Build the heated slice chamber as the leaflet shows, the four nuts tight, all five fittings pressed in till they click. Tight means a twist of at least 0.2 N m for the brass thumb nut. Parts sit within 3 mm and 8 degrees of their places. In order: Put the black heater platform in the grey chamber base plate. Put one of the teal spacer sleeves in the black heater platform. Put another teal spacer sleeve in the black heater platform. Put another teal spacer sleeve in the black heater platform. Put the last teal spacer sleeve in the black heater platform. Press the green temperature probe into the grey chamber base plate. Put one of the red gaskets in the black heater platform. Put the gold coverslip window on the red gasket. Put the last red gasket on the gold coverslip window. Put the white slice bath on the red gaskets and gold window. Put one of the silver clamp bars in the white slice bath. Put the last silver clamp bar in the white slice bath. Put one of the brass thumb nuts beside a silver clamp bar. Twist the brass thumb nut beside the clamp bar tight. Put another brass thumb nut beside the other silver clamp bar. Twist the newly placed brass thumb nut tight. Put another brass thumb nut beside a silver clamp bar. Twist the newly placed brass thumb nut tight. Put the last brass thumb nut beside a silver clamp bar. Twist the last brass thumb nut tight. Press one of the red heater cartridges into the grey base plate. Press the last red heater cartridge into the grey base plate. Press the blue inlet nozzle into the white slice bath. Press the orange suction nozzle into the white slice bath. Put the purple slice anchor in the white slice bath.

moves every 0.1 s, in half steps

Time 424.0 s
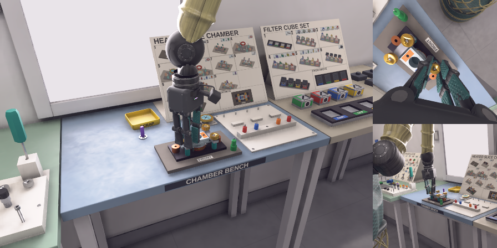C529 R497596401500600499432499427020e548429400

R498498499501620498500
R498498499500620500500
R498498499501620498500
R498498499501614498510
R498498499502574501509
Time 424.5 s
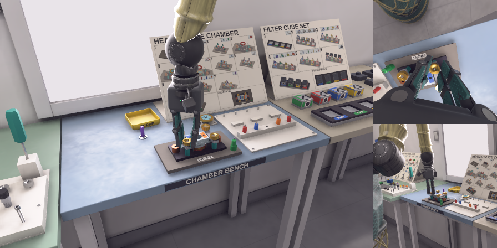C529 R496596401500600499403500525030e538426384

R498498499502528501500
hold
hold
hold
hold
hold
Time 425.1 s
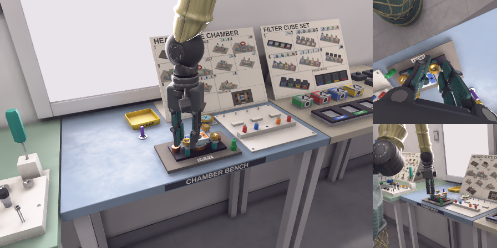C529 R496596400500600500405500530029e536426381

hold
hold
R500500500500452500500e516502528
R500500500500404500500
R502500501500386500500
R503500500501386498500e537510557
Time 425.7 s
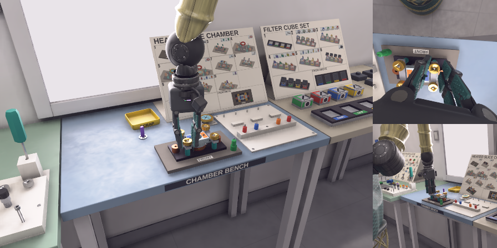C529 R497596401500600500403500474029e541427389

R500498497501386498500
R500500500500386500500
R500500500500386500500
R500500500500384500500
R500500500500384500500
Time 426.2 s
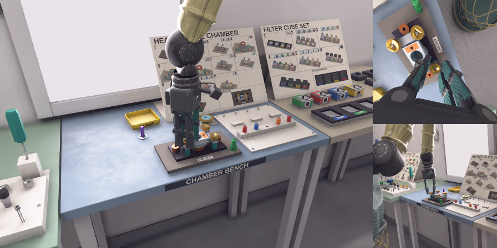C529 R496596401500600500477500403029e552431406

R500500500498386499500e552540582
R501502498498386499500
R500500500500386500500e550546572
R500500497500386500500
R500500497499386502500
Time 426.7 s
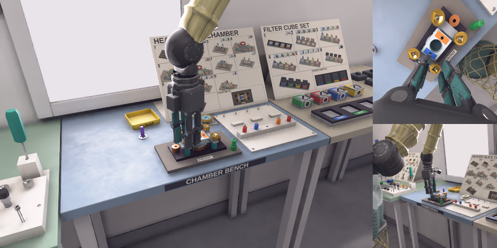C529 R496596401500600500567500426029e565443426

R500500500499388502500e538544552
R500500500500390500500
R501500498500392500500e529538538
R500500497500394500500
R501500498500394500500e525538533
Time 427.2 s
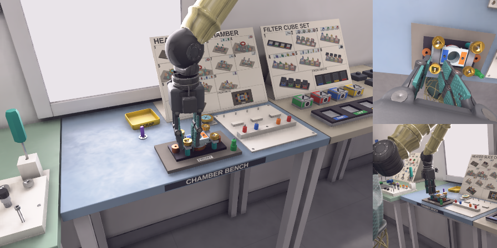C529 R497596401500600500596500530029e574453437

R500500500500396500500
R500502500500420500471
R498500499500460500500
hold
hold
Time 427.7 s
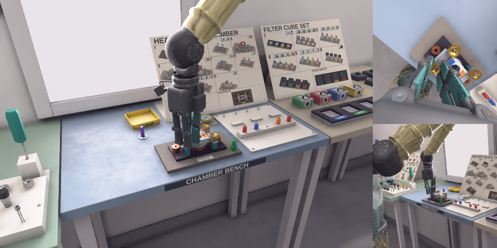C529 R497596401500600500564500576020e576458441

R500498500500524500500e500498500
R500498500500564500500
R500498500500594500500e485474478
R498498499500606500500
R498498499500610500500e475464467
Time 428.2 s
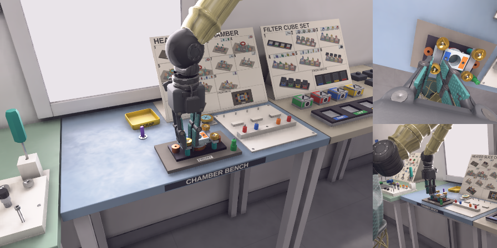C529 R497596401500600499597500526020e574453438

R498498499501610498500e472464465
R500498500501610498500
R498498499501612498500e466456453
R498498499501614498500
R498498499501616498500e457452438
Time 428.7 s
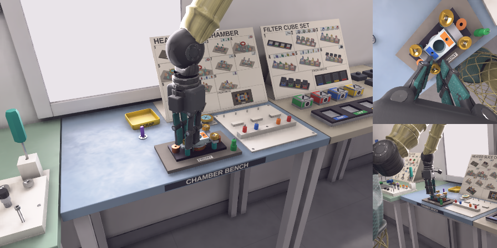C529 R497596401500600499578500437020e565443426

R498498499501618498500
R498498499501618498500e449454426
R498496499501620498500
R498496499501620498500e448462421
R498496499501620498500
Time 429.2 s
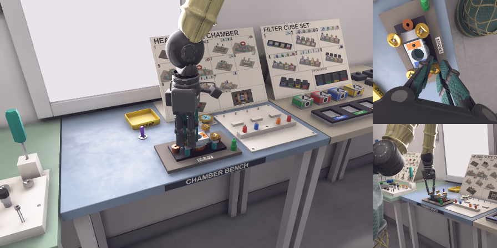C529 R497596401500600499479499402020e552432407

R498496499501620498500
R498496499503620500500e454478426
R498496499503620500500
R498496499500620500500
R498496499500620500500
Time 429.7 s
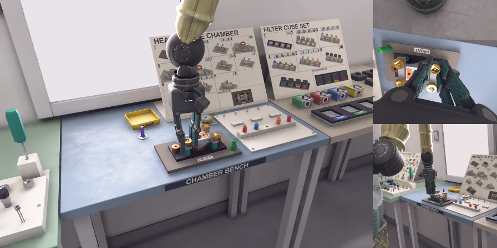C529 R497597401500600499401500488020e541427390

R498496499501620498500
R497496498501618498500
R497496498501616498510e469496442
R497496498500584500509
R498496499500536500500
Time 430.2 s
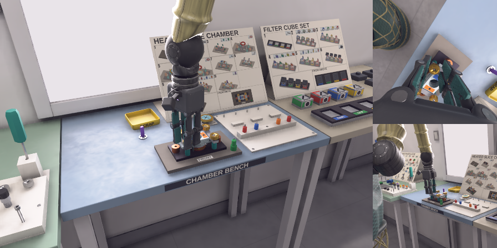C529 R496596400500600499438500578029e533426376

hold
R502500501500500500500
hold
hold
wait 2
R501500498500452500500
